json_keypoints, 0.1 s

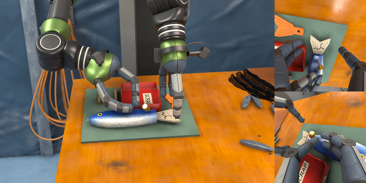R 597 3 56, 49 66 -56, 55 -74 -38, 3, tips 0 -11 145, 12 9 147, -12 10 146. L 583 99 60, 1 0 -100, 97 24 0, 82, tips 0 51 146, 12 -48 147, -12 -49 147. Camera 1411 119 516, -88 -11 -46, -11 99 -3
{"right": {"points": [537.8, -76.9, 123.7, 590.7, 11.0, 60.5, 603.4, -5.9, 51.7], "thumb": [0.0, -10.6, 145.4], "index": [11.5, 9.2, 146.7], "middle": [-11.5, 9.5, 145.7]}, "left": {"points": [581.9, 99.2, 179.7, 632.2, 110.8, 59.9, 532.9, 86.6, 59.5], "thumb": [0.0, 51.0, 146.0], "index": [11.5, -47.5, 146.7], "middle": [-11.5, -49.3, 146.9]}}

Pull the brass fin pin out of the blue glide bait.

{"right": {"points": [536.9, -77.3, 122.6, 583.6, 18.5, 63.1, 608.1, -14.6, 45.8], "thumb": [0.0, -10.4, 145.3], "index": [11.5, 9.1, 147.0], "middle": [-11.5, 53.5, 151.0]}, "left": {"points": [587.5, 93.3, 185.0, 625.5, 104.1, 64.5, 548.7, 75.2, 65.6], "thumb": [0.0, 39.9, 146.0], "index": [11.5, -35.5, 146.7], "middle": [-11.5, -38.3, 146.9]}}
